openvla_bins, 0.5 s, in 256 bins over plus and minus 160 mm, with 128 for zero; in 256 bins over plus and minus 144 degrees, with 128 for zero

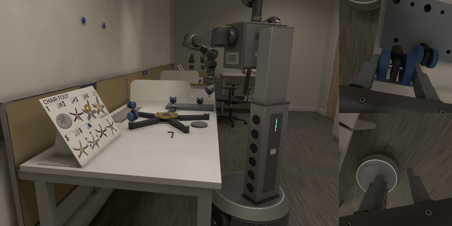R 609 -397 2047, 0 97 24, 84 -13 52, 38. L 326 -185 1961, -2 98 18, -99 -5 16, 51. Base. Camera 429, 0 -97 -24

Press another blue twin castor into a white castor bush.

128 128 128 128 128 128 89 128 128 128 128 128 128 96 128 128 132
